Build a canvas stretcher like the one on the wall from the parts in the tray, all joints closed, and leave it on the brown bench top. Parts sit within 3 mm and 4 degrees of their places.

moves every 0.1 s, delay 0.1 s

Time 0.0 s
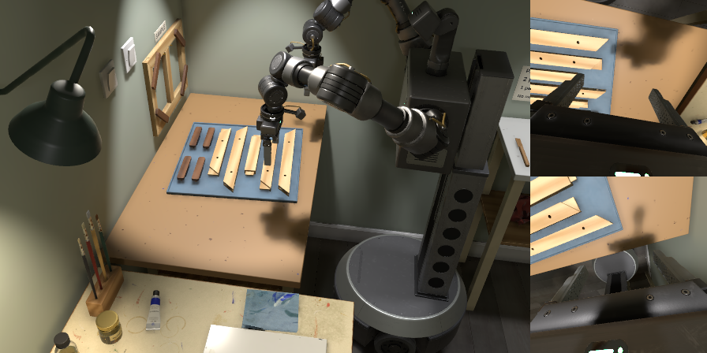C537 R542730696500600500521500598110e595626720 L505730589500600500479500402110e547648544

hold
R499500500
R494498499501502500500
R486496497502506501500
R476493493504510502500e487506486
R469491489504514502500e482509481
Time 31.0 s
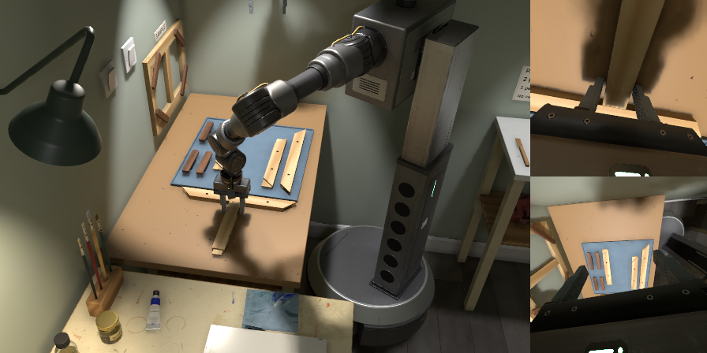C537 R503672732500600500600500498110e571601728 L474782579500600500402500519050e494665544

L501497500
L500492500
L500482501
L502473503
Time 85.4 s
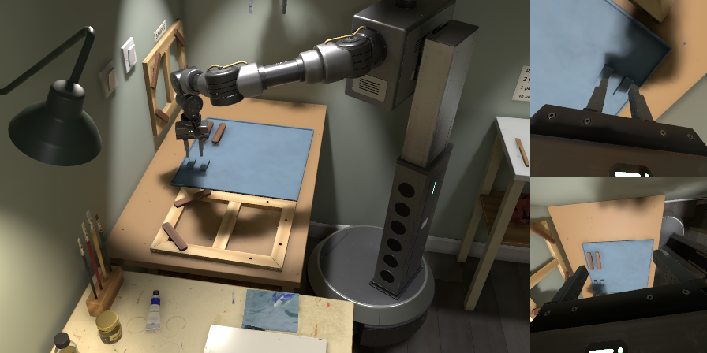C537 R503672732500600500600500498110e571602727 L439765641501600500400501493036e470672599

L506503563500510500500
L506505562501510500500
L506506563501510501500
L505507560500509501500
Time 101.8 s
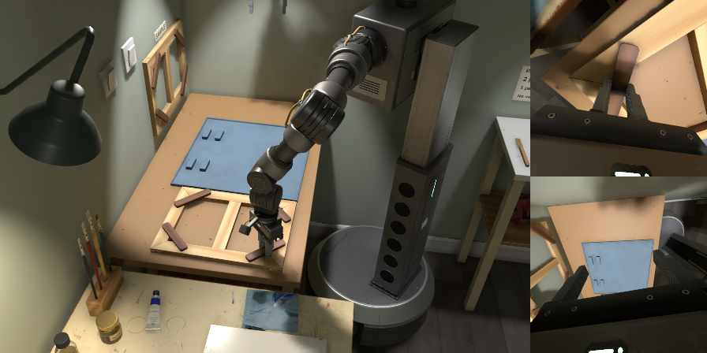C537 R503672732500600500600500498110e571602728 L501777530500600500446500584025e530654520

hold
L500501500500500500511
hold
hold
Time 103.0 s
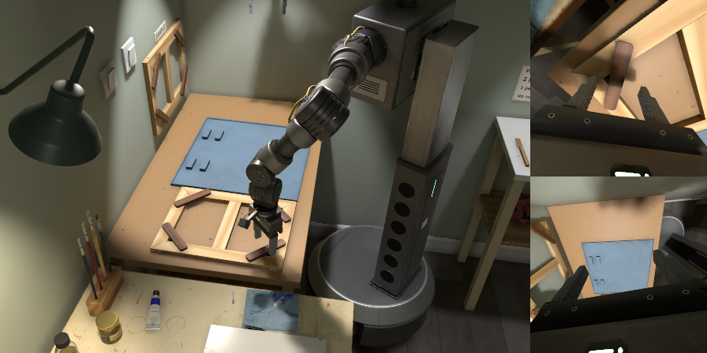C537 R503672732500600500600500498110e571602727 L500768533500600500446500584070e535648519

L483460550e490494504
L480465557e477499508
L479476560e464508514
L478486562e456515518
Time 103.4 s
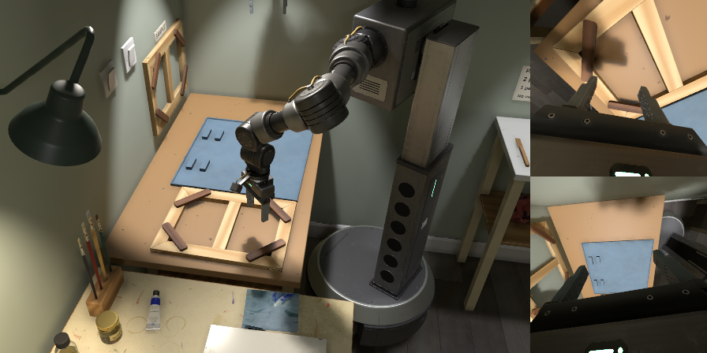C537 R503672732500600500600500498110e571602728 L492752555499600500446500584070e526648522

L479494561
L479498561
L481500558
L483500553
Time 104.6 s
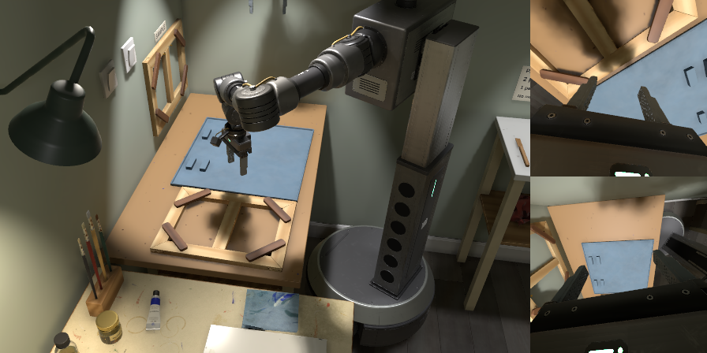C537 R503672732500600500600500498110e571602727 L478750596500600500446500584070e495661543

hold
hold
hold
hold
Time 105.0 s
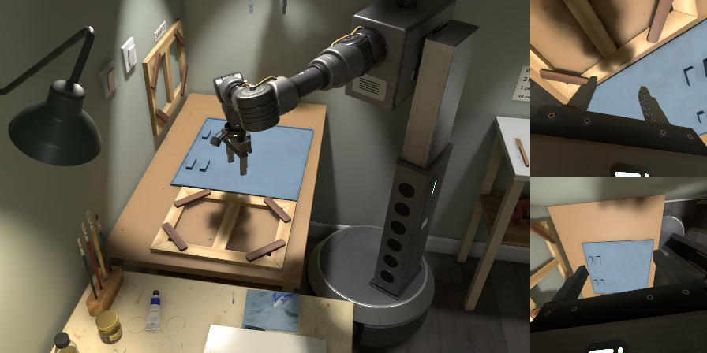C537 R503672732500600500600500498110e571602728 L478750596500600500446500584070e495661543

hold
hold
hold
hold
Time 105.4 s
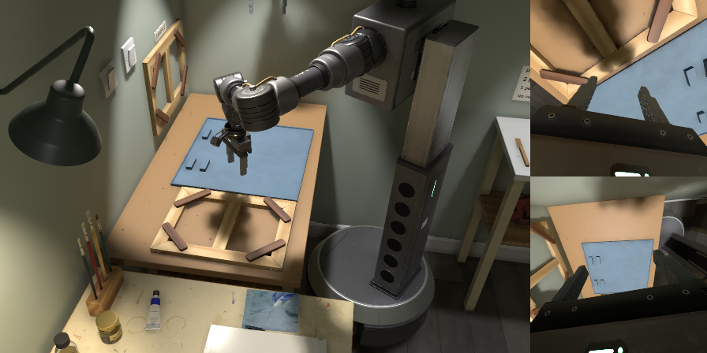C537 R503672732500600500600500498110e571602728 L478750596500600500446500584070e495661543

hold
hold
hold
hold
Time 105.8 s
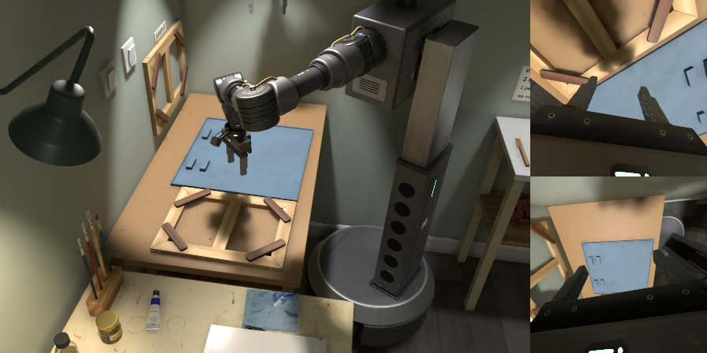C537 R503672732500600500600500498110e571602728 L478750596500600500446500584070e495661543

done
